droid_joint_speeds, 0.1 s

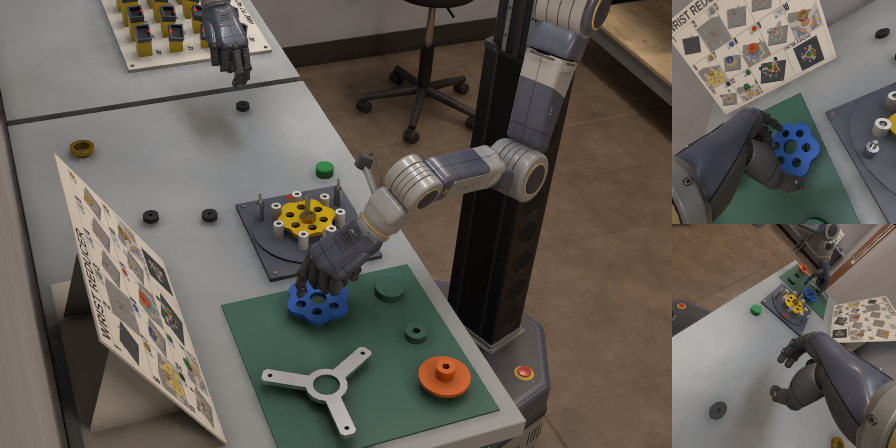R joints 86 54 -72 93 90 -96 -72, 380 -343 134, 0 0 -100, 26 97 0, 37, tips 15 21 124, 24 73 125, 6 73 125, -10 41 66, -22 39 59. L joints 13 26 -7 82 22 -74 -14, 572 186 56, -4 -17 -98, -98 22 0, 55, tips 15 1 125, 15 -95 125, 6 -43 74, -10 -41 65, -21 -39 60. Torso joints 661. Base. Camera 1349 1070 1125, -52 -58 -63, -77 64 4

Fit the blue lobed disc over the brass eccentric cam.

[0.00, 0.00, 0.00, 0.01, 0.00, 0.00, 0.01, 0.62, 0.000, 0.000, 0.000, 0.000, 0.000, 0.000, 0.000, 0.000, 0.000, 0.000, 0.000, 0.000, 0.000, 0.000, 0.000, -0.01, -0.10, 0.00, -0.10, 0.00, 0.19, -0.06, 0.43, 0.000, 0.000, 0.000, 0.000, 0.000, 0.000, 0.000, 0.000, 0.000, 0.000, 0.000, 0.000, 0.000, 0.000, 0.000, -0.001, 0.000, 0.000, 0.00]
